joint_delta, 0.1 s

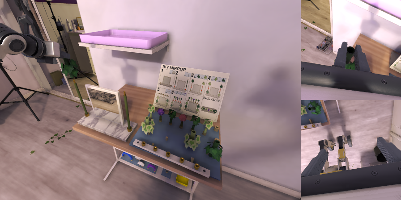R joints 140 56 -109 96 -61 110 -140, 387 -301 413, 0 0 -100, 0 -100 0, 110. L joints 94 94 -79 99 64 -48 -149, 501 571 364, 85 27 -45, 31 -95 0, 17. Torso joints 346. Base. Head 21 35. Camera 122 32 516, 77 29 -57, 36 -93 0

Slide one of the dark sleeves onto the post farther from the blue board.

L491506493506493515506497 B500500500 E500500
